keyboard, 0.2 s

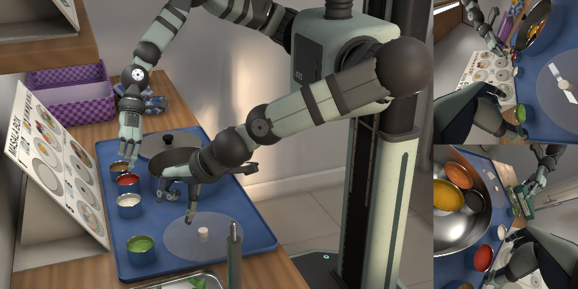R -234 564 1063, -28 96 -6, 20 0 -98, 48, tips 12 -2 105, 13 80 105, 5 37 62, -9 34 55. L -104 538 814, -32 94 -12, 72 15 -68, 47, tips 12 2 105, 12 -80 105, 5 -36 63, -8 -34 55. Base. Camera 655, -2 44 90, 100 4 0

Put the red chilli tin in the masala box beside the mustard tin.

R> a1 f5 e1 x1 L> x1
